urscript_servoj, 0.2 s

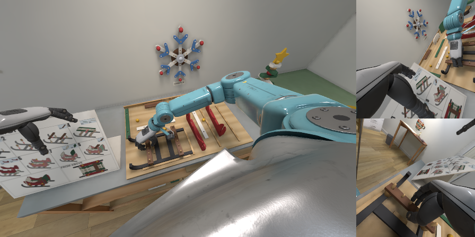R joints 68 39 -97 103 70 -35 -9, 401 -68 71, -1 1 -100, 28 96 1, 27, tips 15 27 123, 24 69 125, 6 69 125. L joints 96 53 -90 112 82 -55 16, 479 157 295, 0 -1 -100, -70 71 0, 96, tips 15 12 123, 21 -106 124, 4 -106 125. Torso joints 395. Base. Head -35 52. Camera 103 -43 624, 51 -35 -79, -57 -82 0
servoj([1.1841, 0.6831, -1.6929, 1.7910, 1.2245, -0.6194, -0.1517]) # right
rq_move(184) # right
set_thumb([0.015, 0.027, 0.123]) # right
set_index([0.024, 0.069, 0.125]) # right
set_middle([0.006, 0.069, 0.125]) # right
servoj([1.6777, 0.9335, -1.5697, 1.9555, 1.4386, -0.9611, 0.2862]) # left
rq_move(0) # left
set_thumb([0.015, 0.012, 0.123]) # left
set_index([0.021, -0.106, 0.124]) # left
set_middle([0.004, -0.106, 0.125]) # left
set_torso([0.395])
set_base([0.000, 0.000, 0.0000])
set_head([-0.6075, 0.9069])

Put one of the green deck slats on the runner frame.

rq_move(161) # right
set_thumb([0.015, 0.021, 0.124]) # right
set_index([0.024, 0.072, 0.125]) # right
set_middle([0.006, 0.072, 0.125]) # right
set_base([0.000, 0.000, 0.0001])
